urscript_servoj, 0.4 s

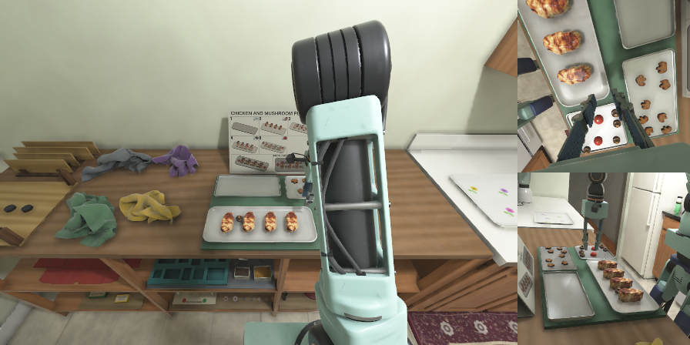R joints -18 32 -29 108 22 46 66, 495 -42 987, 0 1 -100, 100 1 0, 36. Torso joints 427. Base. Camera 3 135 1569, 73 0 -68, 1 -100 0
servoj([-0.3137, 0.5636, -0.5137, 1.8849, 0.3855, 0.7962, 1.1554])
rq_move(188)
set_torso([0.427])
set_base([0.000, 0.000, 0.0000])

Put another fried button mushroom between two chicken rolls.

servoj([-0.1167, 0.6662, -0.4868, 1.7995, 0.4232, 0.7823, 0.9777])
set_base([0.000, 0.000, -0.0001])
